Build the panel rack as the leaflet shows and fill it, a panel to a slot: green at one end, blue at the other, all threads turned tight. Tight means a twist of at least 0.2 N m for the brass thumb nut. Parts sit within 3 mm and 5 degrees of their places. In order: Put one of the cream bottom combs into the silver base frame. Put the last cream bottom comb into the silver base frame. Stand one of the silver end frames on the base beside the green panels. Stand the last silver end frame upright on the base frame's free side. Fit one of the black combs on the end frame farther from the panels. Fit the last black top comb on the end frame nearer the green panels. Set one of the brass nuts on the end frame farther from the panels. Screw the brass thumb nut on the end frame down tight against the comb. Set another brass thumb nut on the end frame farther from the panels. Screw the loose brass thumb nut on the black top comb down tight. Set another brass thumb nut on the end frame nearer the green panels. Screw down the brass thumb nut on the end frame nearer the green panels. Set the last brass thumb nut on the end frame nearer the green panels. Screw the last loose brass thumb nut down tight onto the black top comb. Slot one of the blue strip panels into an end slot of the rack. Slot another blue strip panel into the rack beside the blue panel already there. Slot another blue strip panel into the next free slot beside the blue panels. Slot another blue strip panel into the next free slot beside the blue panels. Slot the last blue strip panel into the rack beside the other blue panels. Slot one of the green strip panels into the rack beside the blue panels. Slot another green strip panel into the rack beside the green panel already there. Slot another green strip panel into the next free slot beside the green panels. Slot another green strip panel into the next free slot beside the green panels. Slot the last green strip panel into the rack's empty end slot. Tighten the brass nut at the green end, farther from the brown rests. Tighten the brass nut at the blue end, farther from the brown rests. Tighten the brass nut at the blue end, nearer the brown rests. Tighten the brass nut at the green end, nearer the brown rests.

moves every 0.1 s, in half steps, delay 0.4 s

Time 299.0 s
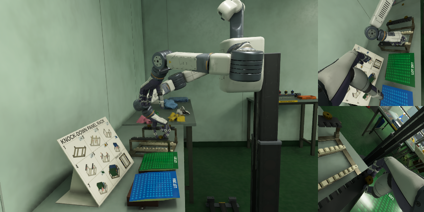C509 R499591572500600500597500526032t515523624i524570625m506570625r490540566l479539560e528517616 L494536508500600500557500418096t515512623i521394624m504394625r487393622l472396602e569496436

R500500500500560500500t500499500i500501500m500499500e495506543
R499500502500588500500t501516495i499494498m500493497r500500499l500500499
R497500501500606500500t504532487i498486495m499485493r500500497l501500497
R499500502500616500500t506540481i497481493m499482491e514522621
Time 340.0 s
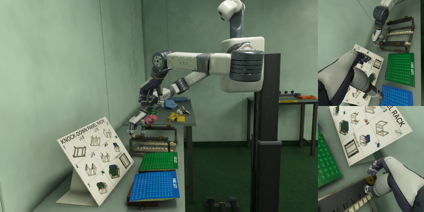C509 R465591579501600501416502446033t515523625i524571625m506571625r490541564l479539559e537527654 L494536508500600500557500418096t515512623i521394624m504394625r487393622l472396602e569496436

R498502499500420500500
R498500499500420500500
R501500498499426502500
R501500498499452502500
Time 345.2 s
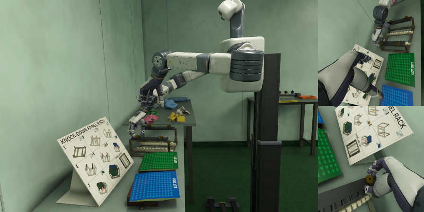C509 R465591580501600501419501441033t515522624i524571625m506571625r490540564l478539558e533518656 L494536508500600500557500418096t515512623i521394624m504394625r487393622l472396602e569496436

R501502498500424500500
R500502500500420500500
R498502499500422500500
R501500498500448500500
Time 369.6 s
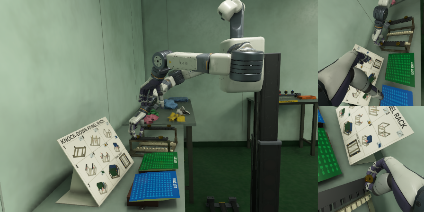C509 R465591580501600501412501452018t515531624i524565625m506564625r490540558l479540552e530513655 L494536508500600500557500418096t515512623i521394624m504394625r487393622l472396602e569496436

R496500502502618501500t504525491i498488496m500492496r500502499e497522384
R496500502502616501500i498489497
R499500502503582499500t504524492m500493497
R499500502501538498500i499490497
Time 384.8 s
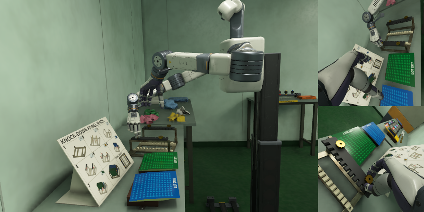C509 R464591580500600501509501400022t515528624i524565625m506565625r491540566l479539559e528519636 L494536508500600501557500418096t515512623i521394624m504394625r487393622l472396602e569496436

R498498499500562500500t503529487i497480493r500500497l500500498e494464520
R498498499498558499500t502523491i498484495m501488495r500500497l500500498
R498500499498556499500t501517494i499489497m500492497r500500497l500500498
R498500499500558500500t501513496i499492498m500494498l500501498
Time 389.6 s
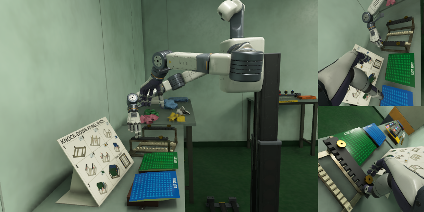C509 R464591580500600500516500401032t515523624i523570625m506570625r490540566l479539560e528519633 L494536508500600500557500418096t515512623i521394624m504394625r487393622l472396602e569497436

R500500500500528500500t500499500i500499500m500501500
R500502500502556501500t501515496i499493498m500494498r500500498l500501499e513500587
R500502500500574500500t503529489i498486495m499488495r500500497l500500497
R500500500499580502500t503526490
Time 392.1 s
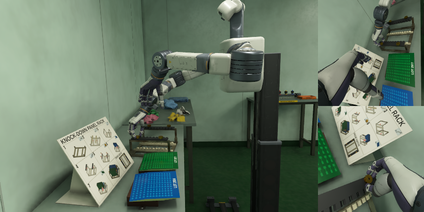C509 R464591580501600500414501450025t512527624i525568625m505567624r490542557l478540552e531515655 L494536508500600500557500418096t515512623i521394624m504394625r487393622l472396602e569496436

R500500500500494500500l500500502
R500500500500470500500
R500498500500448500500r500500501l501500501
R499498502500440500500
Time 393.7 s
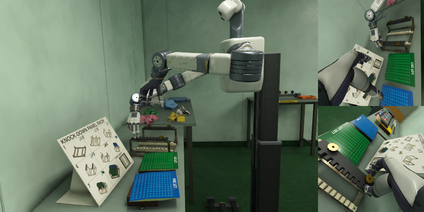C509 R464591580500600500495500400033t515523625i524571625m506571626r490540566l479539560e530520642 L493536508500600500557500418096t515512623i521394624m504394625r487393622l472396602e569496436

R498500496500498500500t500506500i500489500m500489500
R499500497m500494500
R500500500500500500500t500505500i500495500m500494500
R500500500t501510498i499497499m500496498r500500499l500500499
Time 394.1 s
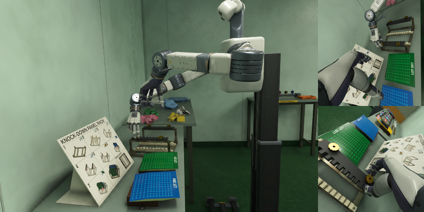C509 R464591580500600500495500400033t515523625i524571625m506571626r490540566l479539560e530520642 L494536508500600500557500418096t515512623i521394624m504394625r487393622l472396602e569496436

Rt503527490i498489496m500488494r500500497l500500498
Rt505541480i497481492m499481490l501500497
R500500500500504500500t505540480i497480492m499480490r500500497l501501497
R500500500500522500500t504541479i496477490m499478489r500500497
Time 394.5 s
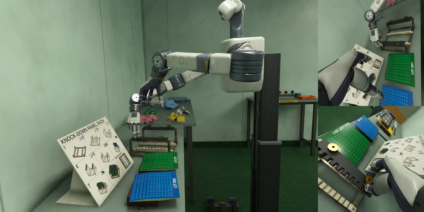C509 R464591579500600500496500400022t515526625i524563626m506564626r490540566l479539560e529520642 L494536508500600500557500418096t515512623i521394624m504394625r487393622l472396602e569496436

R500500500501544498500t503539480r500500497l501501498e507490546
R502500501500556500500t503536482i493479491m500481490r500500497l500500498
R499498502500554500500t505531486i492484494m503483492r500500497l500500498
R500498500500536500500t506526489i493484494m504485493l500500498
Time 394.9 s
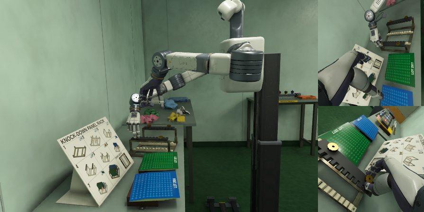C509 R464592579500600500495500400017t517531624i526563626m506563625r490540563l479539557e530520642 L493536508500600500557500418096t515512623i521394624m504394625r487393622l472396602e569496436

Rt507524491i496483494m502486494r500501497l500501498
Rt507522492i496484495m501488495l500501498
R501500498500500500500t507520493i496486495m500489495
Rt507519494i496486496m500490496r500501499l500501499
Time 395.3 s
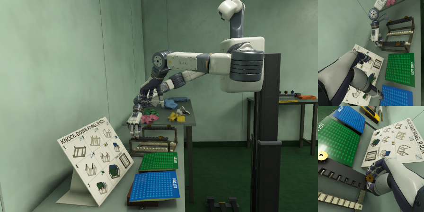C509 R464592580500600501463501407015t512533623i525564626m504562625r490540560l479540554e531518651 L494536508500600500557500418096t515512623i521394624m504394625r487393622l472396602e569496436

R503500499500510500500i497485495
R503500499500528500500t506524491i497483494m499490495r500502499e495476514
R503500499500532500500t507526491
R504498498500520500500t508527490i497482494m499489495
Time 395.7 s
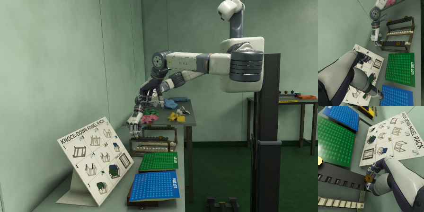C509 R464592580500600501456501410017t513531624i524565626m506561625r490541557l478541552e531517652 L493536508500600500557500418096t515512623i521394624m504394625r487393622l472396602e569496436

Rt510530488i497481493m500488495
hold
Rt511529488
Rt508522492i497486495m499491496
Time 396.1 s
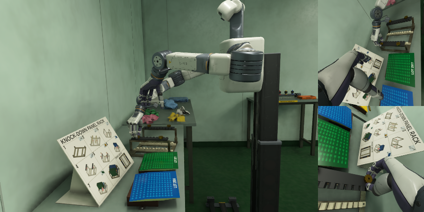C509 R464592580500600500444500417016t512531624i524564626m506560625r490543556l478542551e530514654 L494536508500600500557500418096t515512623i521394624m504394625r487393622l472396602e569497436

Rt503508498i499495499m499497499
Rt500499500i500501500m500501500
R503500499t500497500i500503500m500503500
Rt501495500i500505500m500505500
Rt503492500i499507499m500509499r500498504l501498502
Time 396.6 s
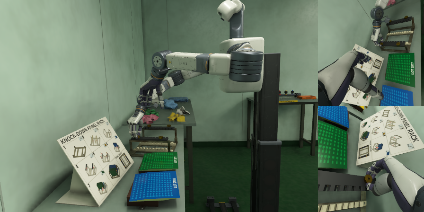C509 R464591580500600500442500419016t511531624i525564626m506561625r490543556l478542551e530513654 L493536508500600500557500418096t515512623i521394624m504394625r487393622l472396602e569497436

Ri499505500m501508500r500499504l500499503
Rt503497500i499502500m500504500r500498507l501498506
Rt502500500
Rr499500503l500500503
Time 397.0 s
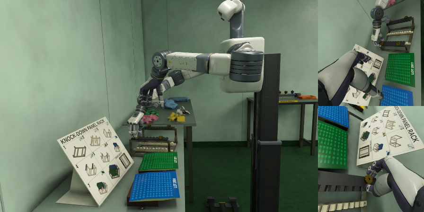C509 R464591579500600500442500419025t511526624i525568626m506565625r490543556l478542551e530513654 L494536508500600500557500418096t515512623i521394624m504394625r487393622l472396602e569497436

R500500500500498500500r500500502l500500502
R500498500500484500500i500499500r500500502l500500502
R500496500500466500500
R498496499500452500500r500500501
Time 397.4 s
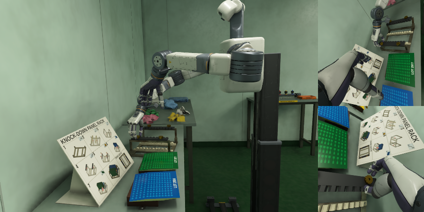C509 R464592579500600500442500419034t515522624i524572626m506571625r490540563l479539557e530513654 L494536508500600500557500418096t515512623i521394624m504394625r487393622l472396602e569497436

R500500500500446500500
R500502500500440500500
R501504498500438500500
R501502498500458500500
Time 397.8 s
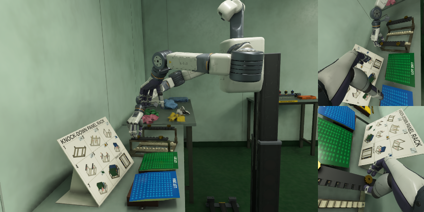C509 R464591580500600501455501411033t515522624i524571626m506571625r490541565l478539559e530515653 L494536508500600500557500418096t515512623i521394624m504394625r487393622l472396602e569497436

R501502498500482500500
hold
hold
hold
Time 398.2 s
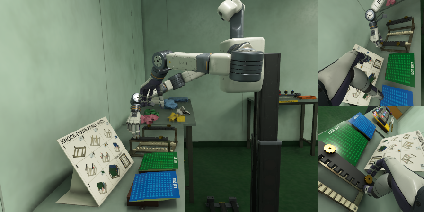C509 R464591579500600500493500400033t515522624i524571626m506571625r490541566l479539559e530519644 L494536508500600500557500418096t515512623i521394624m504394625r487393622l472396602e569497436

hold
Rt500505501i500494500m500495501
Rt500511501m500489501
Rt500510500i500494500m500495500
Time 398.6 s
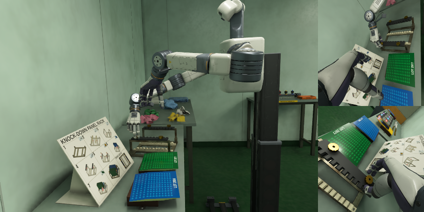C509 R464592579500600500497500400033t515522624i524571626m506571625r490541566l479539559e529519641 L494536508500600500557500418096t515512623i521394624m504394625r487393622l472396602e569497436

Rt500500499i500494499m500494499
Rt502516495i499491497m500492496r500500499l500500499
R500500500t504532486i497484494m500484492r500500497l500500497
Rt506545477i496480492m499481490l501500497
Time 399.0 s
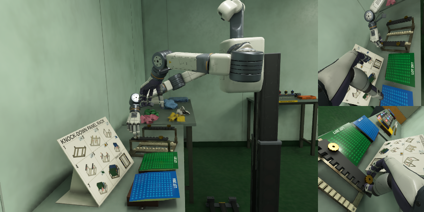C509 R464592579500600501496501400022t515528625i524566626m506565626r490541566l479539559e529519641 L494536508500600500557500418096t515512623i521394624m504394625r487393622l472396602e569497436

R500498500500504500500i497479491r500500497
R500498500500522500500i497477491m499481490r500500497l501501498
R502498501500542500500i496476490l501501498e508488549
R502498501500554500500t508539480i495477490m500483491r500500497l500500498
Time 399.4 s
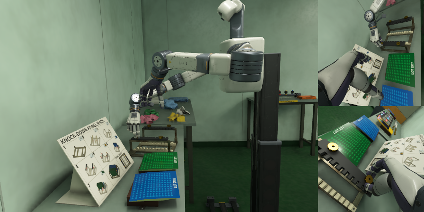C509 R464592580500600501496501400018t514530624i524563625m506562625r490541564l478539557e529520641 L493536508500600500557500418096t515512623i521394624m504394625r487393622l472396602e569497436

R502498501500554500500t509536482i497478491m500484492l500500498
R500498500499536502500t511535484i499479492m500485493r500501497l500500498
Rt513532486i498482493m501486494l500501498
R498498499500504500500t514530487i497483494m500487494
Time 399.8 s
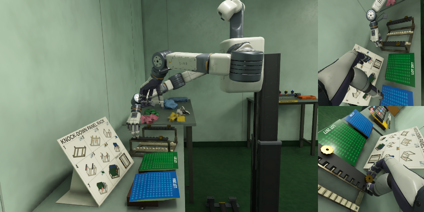C509 R464592579500600501478501403016t510532623i522564625m505561624r490541560l479540555e530519646 L493536508500600501557500418096t515512623i521394624m504394625r487393622l472396602e569496436

Rt513528489i497484495m501488495r499501498l500501499
Rt513527490i497485495m500489496l500501499
Rt513525491i496484494m500490496r499501499
R503498499500504500500t513523492i496486495m500491496
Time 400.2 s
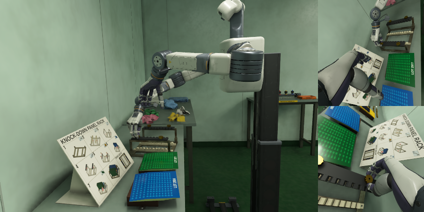C509 R464592580500600500458500409015t509532623i525563625m505561624r490541557l479541552e531516652 L493536508500600500557500418096t515512623i521394624m504394625r487393622l472396602e569496436

R503498499500516500500t512521492m500492496r500501500
R502500501500530500500
R500500500500536500500t508525490i496484494m500489495e492470512
R500498500500536500500t509531487i496481493m500486494
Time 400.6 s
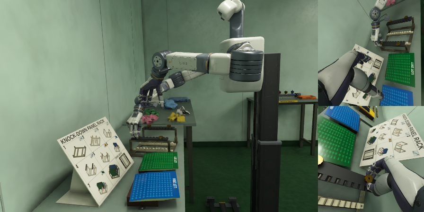C509 R464592579500600500458500409016t511531624i525564626m505561625r490542556l478542551e531516652 L493536508500600500557500418096t515512623i521394624m504394625r487393622l472396602e569496436

R498498499500524500500t510535484i495479492m500484493
Rt510536483i496478491
Rt510535484m500487494
Rt510534484i497478491m500489494
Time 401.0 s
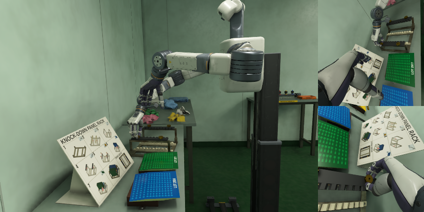C509 R464592580500600500442500419017t514531624i525564626m505562625r490543556l478542551e530513654 L494536508500600500557500418096t515512623i521394624m504394625r487393622l472396602e569496436

Rt510532486i495479492m500489495
Rt505517495i497489497m500494498
Rt499500500i501500500m500499500
R503500499t500498500i502502500m500502500
Rt501497500i501504500m500504500
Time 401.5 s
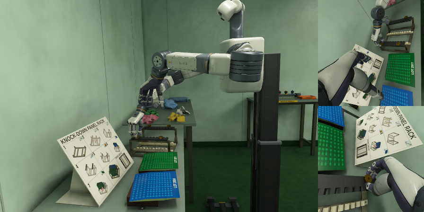C509 R464591580500600500436500423016t514531624i525564626m506560624r490543556l478542551e529511654 L493536508500600500557500418096t515512623i521394624m504394625r487393622l472396602e569497436

Rt502491500i500510500m500511500r500499502l500499501
Rt502489500i499507500m500512500r500498504l500500503
Rt501493500r500499503l500499504
Rt500498500i499500499m501503500r500499506l501497504
Rt500501500m501500500l501498505
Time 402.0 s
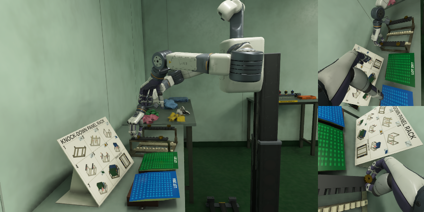C509 R464591580500600500436500423021t513528624i526567626m506563625r490543556l478542551e529511654 L494536508500600500557500418096t515512623i521394624m504394625r487393622l472396602e569497436

Ri499500500r500499505
Rm500499500r500500502
Rr500500502l500500501
R500488500
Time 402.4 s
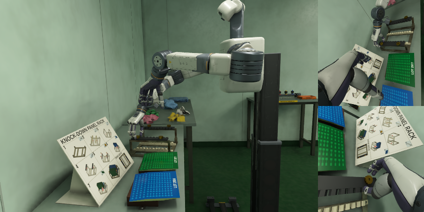C509 R464591579500600500436500423040t515519624i525574626m506574625r490541561l478540555e529511654 L494536508500600500557500418096t515512623i521394624m504394625r487393622l472396602e569497436

R500468500
R500444500
R500430500
R500430500e498456518
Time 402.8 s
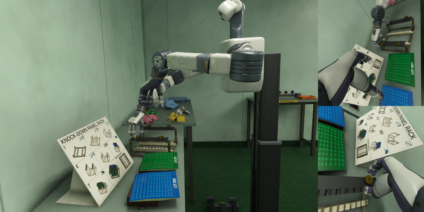C509 R464591580500600500436500423038t515520624i524574626m506573625r490540566l478539559e529511654 L494536508500600500557500418096t515512623i521394624m504394625r487393622l472396602e569497436

R500440500e497462512
R500460500e499472509
hold
hold
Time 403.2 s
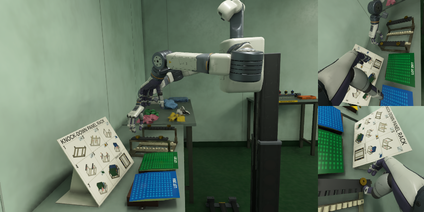C509 R464580579500600500436500423038t515520624i524574626m506573625r490540566l478539559e529505657 L494536508500600500557500418096t515512623i521394624m504394625r487393622l472396602e569497436

hold
R500500500
hold
B500505504
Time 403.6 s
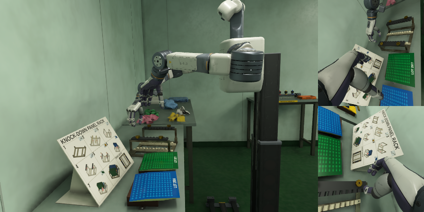C509 R464573579500600500436500423038t515520624i524574626m506573625r490540566l478539559e528500659 L494536508500600500557500418096t515512623i521394624m504394625r487393622l472396602e569497436

B500516511
B500529519
B501540526
B502549533
B503555537
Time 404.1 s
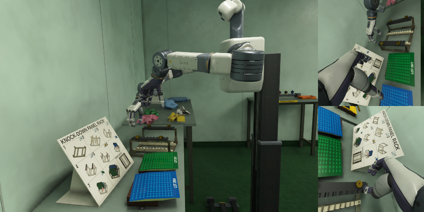C509 R464573578500600500436500423038t515520624i524574626m506573625r490540566l478539559e528500658 L494535506500600500558500418096t515512623i521394624m504394625r487393622l472396602e569497435

B506560540
B508563542
B509563542
B511561541
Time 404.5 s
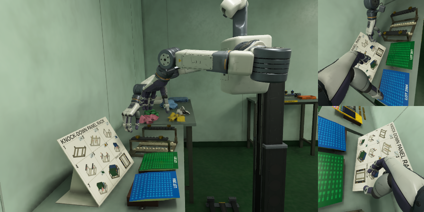C509 R462573545500600500444500417038t515520624i524574626m506573625r490540566l478539559e520500635 L498536476500600500564500424096t515512623i521394624m504394625r487393622l472396602e578496415

B513556538
B513550535
B511542529
B510533523
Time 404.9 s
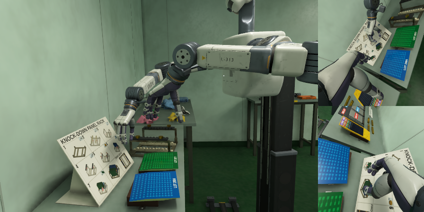C509 R461573497500600500454500411038t515520624i524574626m506573625r490540566l478539559e508500594 L506536434500600500574500432096t515512623i521394624m504394625r487393622l472396602e594496384

B508522516
B504510508
hold
hold
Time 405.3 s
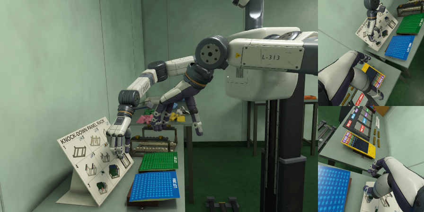C509 R463573459500600501464501407038t515520624i524574626m506573625r490540566l478539559e499500559 L513536401500600501580501440096t515512623i521394624m504394625r487393622l472396602e607496359

hold
hold
hold
hold
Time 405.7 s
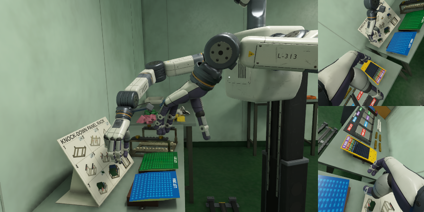C509 R463573452500600500466500406038t515520624i524574626m506573625r490540566l478539559e496500549 L515536394500600501581501442096t515512623i521394624m504394625r487393622l472396602e610496353

hold
hold
hold
hold
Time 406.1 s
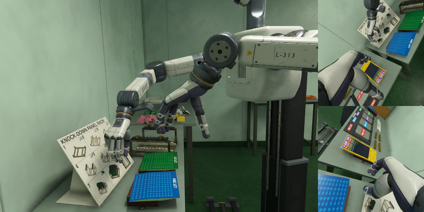C509 R463573453500600500466500406038t515520624i524574626m506573625r490540566l478539559e496500550 L515536395500600500581500442096t515512623i521394624m504394625r487393622l472396602e610497353

hold
R504502498502498501500
R518508495505492503500
R542516492512480508500e501506488
